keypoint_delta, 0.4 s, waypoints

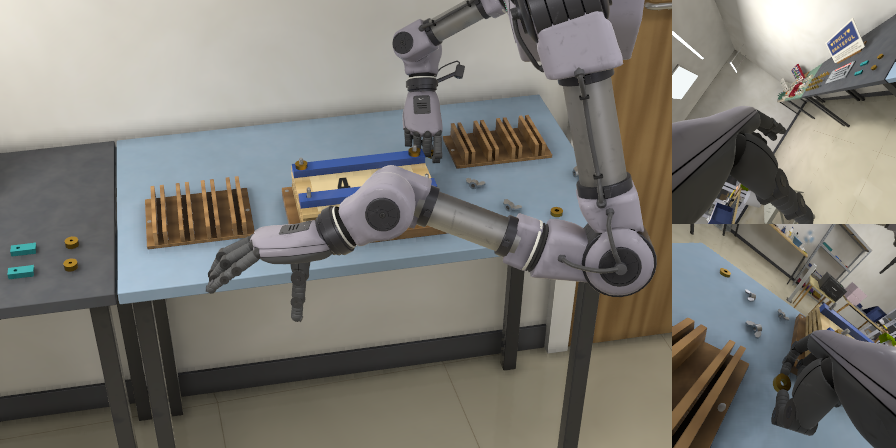R 159 1239 1925, 0 100 0, 1 0 -100, 9, tips 15 29 108, 22 62 109, 5 44 66, -12 41 59, -27 38 54. L -134 954 1149, -41 89 -22, 90 36 -23, 96, tips 15 12 123, 26 -105 124, 5 -106 125, -16 -106 122, -40 -102 103. Base. Camera 1264, -2 59 81, 100 3 0

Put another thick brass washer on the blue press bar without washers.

R500497500501501490501501508t501504499i499496498m500500499r500500500l500501499 L500500500 B500500500
